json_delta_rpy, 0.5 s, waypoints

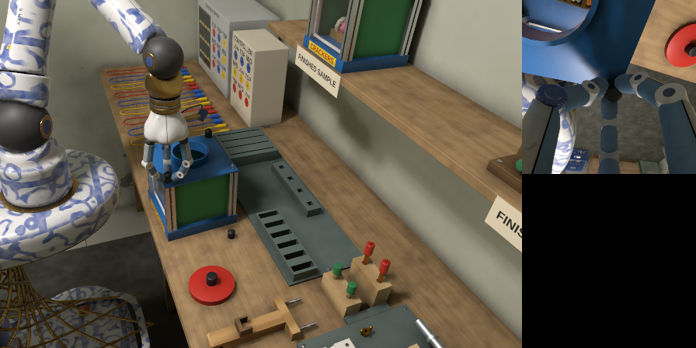R 322 -136 178, -3 -5 -100, -19 -98 6, 11, tips 0 -9 145, 13 8 146, -13 8 146. Base. Camera 168 -888 737, 36 72 -59, 91 -40 7

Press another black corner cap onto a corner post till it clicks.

{"arm": {"position": {"x": 0.0, "y": 0.1, "z": -4.7}, "grip": 0.10, "thumb": {"thumb_x": 0.0, "thumb_y": -1.9, "thumb_z": 0.4}, "index": {"index_x": 1.8, "index_y": 1.5, "index_z": 0.5}, "middle": {"middle_x": -1.7, "middle_y": 1.2, "middle_z": 0.4}}, "base": {"forward": 0.3, "left": 0.5, "turn_left": 0.0}}
